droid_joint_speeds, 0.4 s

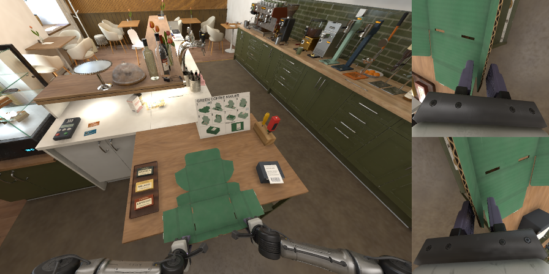R joints 23 54 -77 121 6 -63 -18, 344 -222 940, 48 8 -88, 86 14 48, 26. L joints 34 35 -99 121 -3 -77 16, 294 77 940, 50 -17 -85, -86 -14 -48, 26. Torso joints 567. Base. Head -4 49. Camera 238 -6 1714, 66 -5 -75, -7 -100 0

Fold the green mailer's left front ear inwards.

[0.07, 0.19, 0.05, 0.36, 0.25, -0.13, -0.05, 0.68, -0.06, 0.07, 0.05, 0.34, 0.00, -0.31, 0.06, 1.00, 0.000, 0.000, 0.000, 0.000, 0.00, 0.00]
